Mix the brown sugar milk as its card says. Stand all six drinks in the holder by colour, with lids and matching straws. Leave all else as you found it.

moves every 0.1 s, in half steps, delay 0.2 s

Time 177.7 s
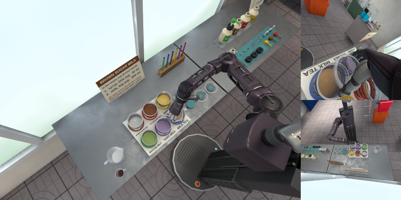C568 R542750325501600500450500414081t508486601i521592601m502593601r487588601l476596580e605697384

R413506420500534502500e416512435
R413506420500534502500
R415506417500534502500
R415508419502536502500
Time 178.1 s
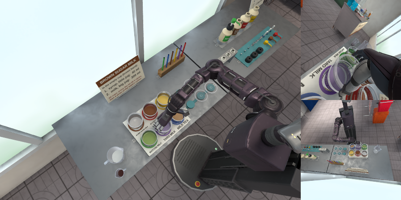C568 R525752310501600500431501428081t508486601i521592601m502593601r487588601l476596580e587699372

R420506425502534502500
R447504450500522502500
R480504479
hold
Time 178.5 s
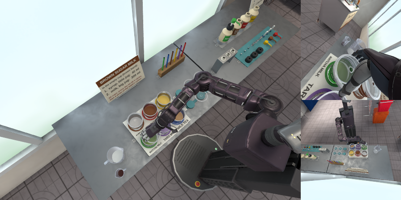C568 R508753294501600500416501446081t508486601i521592601m502593601r487588601l476596580e572702355

hold
hold
R500500498
R500502500
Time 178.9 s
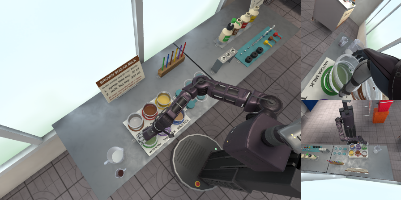C568 R505753291500600499414500450081t508486601i521592601m502593601r487588601l476596580e571703352

R503518506502500500500
R506534511
R504536510
R503528504
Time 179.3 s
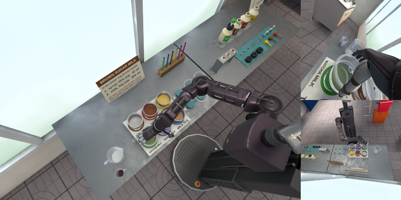C568 R505754292500600500414500450081t508486601i521592601m502593601r487588601l476596580e571704352

R502514500
hold
hold
hold
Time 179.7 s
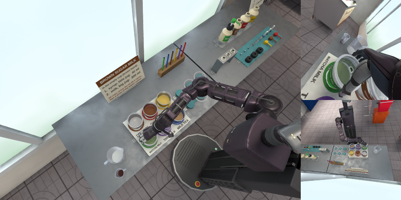C568 R505760293501600500414501449081t508486601i521592601m502593601r487588601l476596580e572707352

hold
R502502500
hold
hold
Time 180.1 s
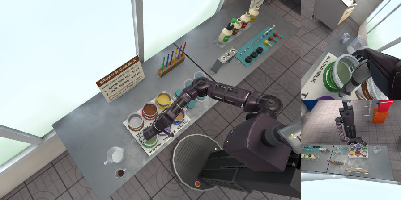C568 R505760293501600500414501450081t508486601i521592601m502593601r487588601l476596580e572707352

hold
Rt498495498i501502499m500505499r499505498
Rt498492496i501504498r500505498
Rt499492496i500505498m501505499r501506498
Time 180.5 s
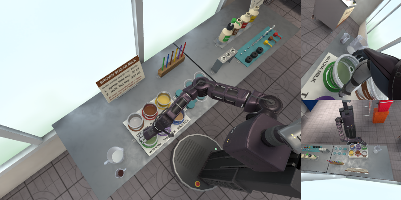C568 R506760293500600500414501450081t508486601i521592601m502593601r487588601l476596580e572707352

Ri500505497m501504499r500505498
Rt500495497i499505497m501500501r501504499
Rt500498499i499502499m500498502
Ri498498501m500498502r501501500
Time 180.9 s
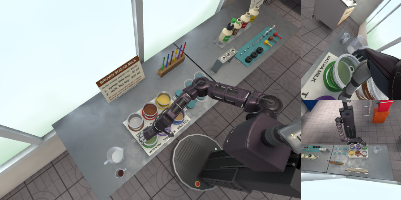C568 R506760293501600500414501450081t506478598i521597599m503598600r487594599l476596580e573707352

Rt499499499i499498501r500501500
Rt497498498i499498501
Ri500499501m500501501r500501500
Rt500498498r500501500
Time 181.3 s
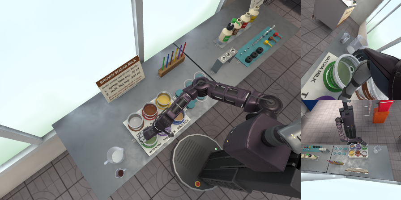C568 R506760293501600500414501450081t506477597i520598599m503597602r488597598l476596580e572707352

Rt501498499
Rt503498499i500501500m500502500r500501500
Rt504499500r500501500
Rt500500501i500502499m500503499r500501500
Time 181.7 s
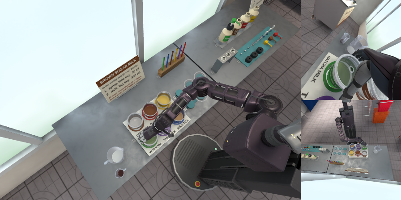C568 R506760293501600500414501450081t505475595i519597599m503598603r488598598l476596580e572707352

Rt501501501i500502499r500502500
Rt500501501m500502500
Rt498498498r500502499
R499498496t498498498r500502499
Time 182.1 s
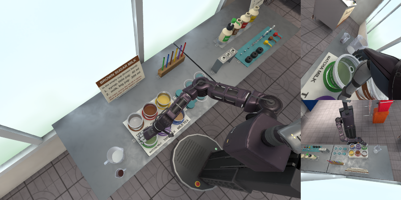C568 R506760293501600500414501450081t507478598i520599599m503601602r488600598l476596580e572707352

R497494494m500501500
R497478496t501498500m500502500e494482501
R500464498t503499500i500500501e493474505
R500470498
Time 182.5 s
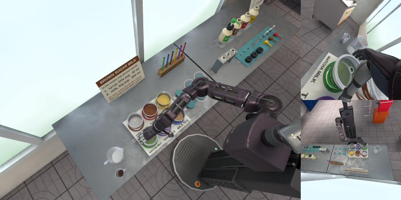C568 R505760293501600500414501450081t506475595i520600598m503602602r488602597l476596580e572707352

Rt499497498i500501500
R500496498500500502500i500503498
Ri500502499
Ri500502499
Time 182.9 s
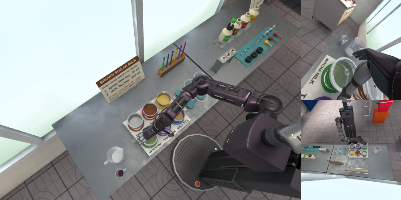C568 R505755293501600500414501450081t508475596i520601599m503604602r488603597l476596580e571703352

Ri500502499
R502500500t506518509i498484507m500481503r502481505l500491507
R502496502r502480505l500490507
R501496504m500484502r501483504
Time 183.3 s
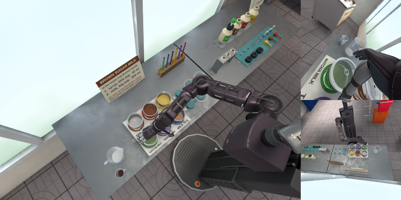C568 R505755293500600500414500450081t506475596i520603598m503604602r488603597l476596580e571703353

Rt502507503m500495500
Rt501506501i500496501m500495500
R502502498t501506501i500495501m500499500l501496502
R502504498t501520503i500487502m500495501
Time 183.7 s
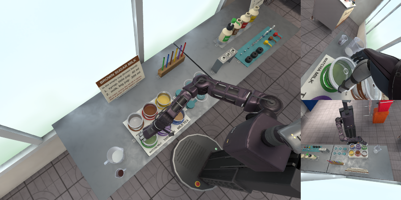C568 R505755294500600500414500450081t512492604i518587605m503585605r489583602l476586587e572703353

R502508498t500505501i500497501m500498500
R502510498t500517501i500492501m500494500
R502514498t500495499i500502499m500500499
R502516500t500509500i500495500m500497500
